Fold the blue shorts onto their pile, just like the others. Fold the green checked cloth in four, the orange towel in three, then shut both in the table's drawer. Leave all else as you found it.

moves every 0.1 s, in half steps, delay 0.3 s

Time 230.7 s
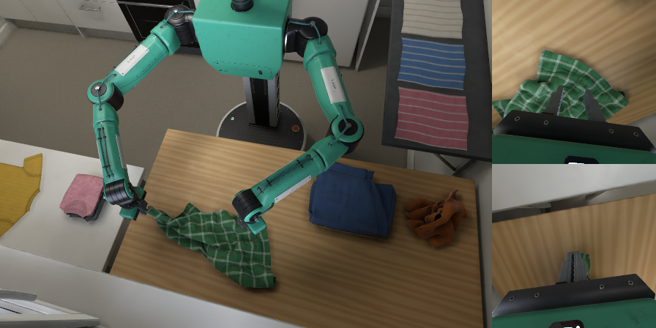C564 R374784338500600500523500597003e351717429 L480770321500600500559500419038e556714376

L435496532500466500500
L435502530501466502500
L435506530501466502500
L435512530500466500500
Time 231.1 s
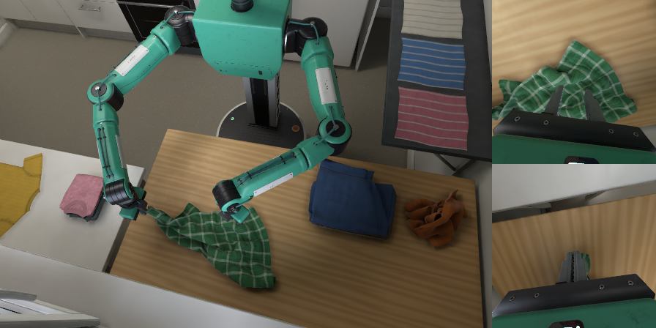C564 R374784338500600500523500597003e351718429 L465770328500600500577500437038e547713375

L435516530498464501500e444508504
L434520528498464501500e440510506
L433520526498466501500e437512508
L431526527500466500500e429518511
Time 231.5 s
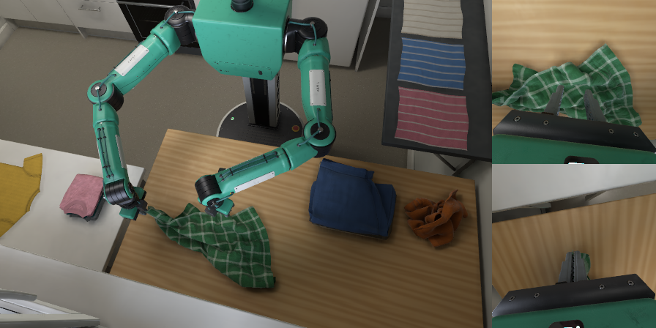C564 R374784338500600500523500597003e351718429 L451772334500600501591500458038e536715374

L431528527500466500500e429518514
L429532529500466500500
L431534527498466501500
L436532524498468501500
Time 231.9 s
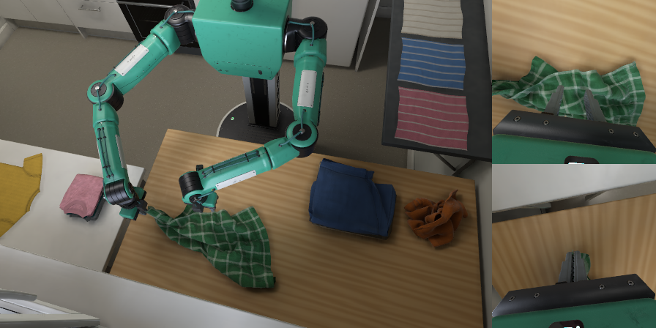C564 R374784338500600500523500597003e351717429 L436777339500600500599500483038e523717376

L445528520498474501500
L459520515498480501500
L473512510498486501500
L486506505
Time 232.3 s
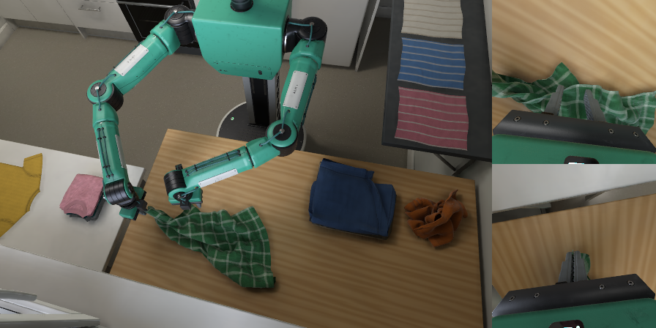C564 R374784338500600500523500597003e351717429 L422784344500600500600500507038e509721379

L497502502501498502500
hold
hold
hold
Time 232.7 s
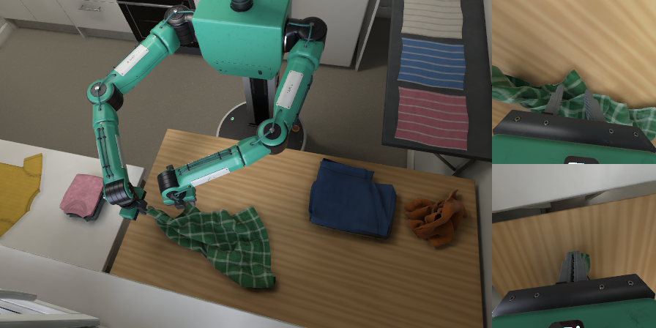C564 R374784338500600500523500597003e351717429 L416787345500600500599500515038e501724382

hold
L504498502
hold
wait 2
L500516507500494500500
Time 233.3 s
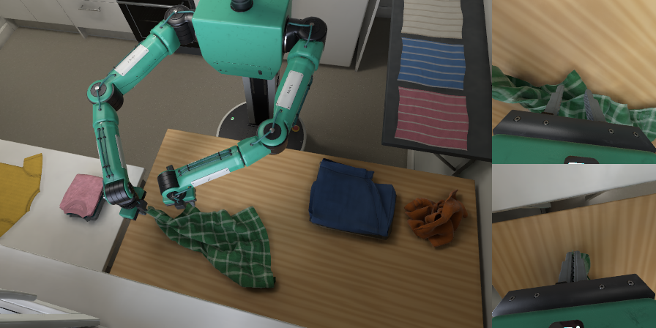C564 R374784338500600500523500597003e351717429 L416787345500600500599500515038e502724382

L498534511497490500500
L498544511497490500500e487522509
L500540507e486516508
L501542504500496500500
